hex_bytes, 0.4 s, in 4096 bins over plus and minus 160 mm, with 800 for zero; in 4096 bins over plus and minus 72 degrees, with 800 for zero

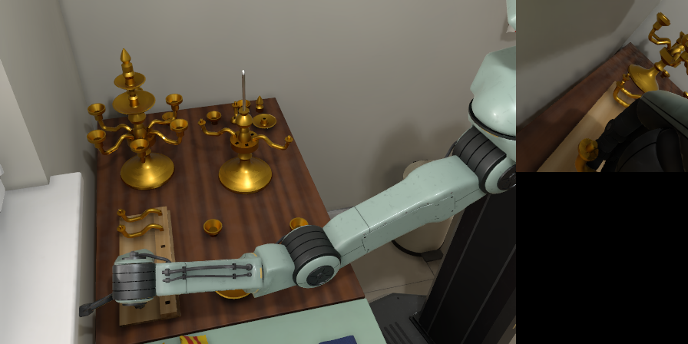R -256 940 619, 4 100 4, -32 -2 95, 6, tips 20 42 148, 31 67 150, 8 68 150, -13 52 67. Base. Camera 1009, 0 68 74, 100 0 0

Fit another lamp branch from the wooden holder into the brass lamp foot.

7797A06B977F7DD65DFFF800800800800800800800800800800800800800800800
